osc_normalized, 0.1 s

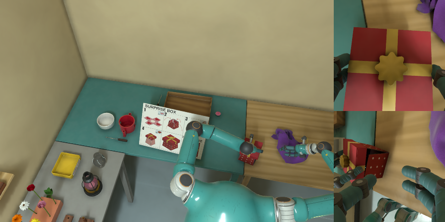R 523 -296 146, 20 65 -74, 16 -76 -63, 36, tips 0 -27 146, 12 25 147, -12 26 147. L 519 -106 110, 56 -23 -80, -21 -97 13, 108, tips 0 64 146, 12 -60 147, -12 -61 146. Base. Camera -491 150 1647, 60 16 -79, 25 -97 -1

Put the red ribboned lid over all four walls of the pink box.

[0.000, 0.000, 0.000, 0.000, 0.000, 0.000, 0.44, 0.000, 0.000, 0.000, 0.000, 0.000, 0.000, 0.000, 0.000, 0.000, 0.006, -0.010, -0.014, 0.050, 0.045, -0.001, -0.47, 0.000, 0.000, 0.000, 0.000, 0.010, 0.001, 0.000, 0.000, 0.000, 0.000, 0.000, 0.000]
